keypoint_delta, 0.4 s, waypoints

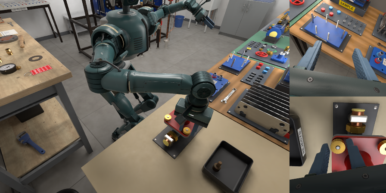R 163 458 326, 1 100 0, -86 1 51, 33. L 458 308 1065, 76 55 -35, -42 1 -91, 60. Base. Camera 1354, 1 67 74, 100 -1 0

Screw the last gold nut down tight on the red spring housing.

R500500500502500550498500450 B500500500
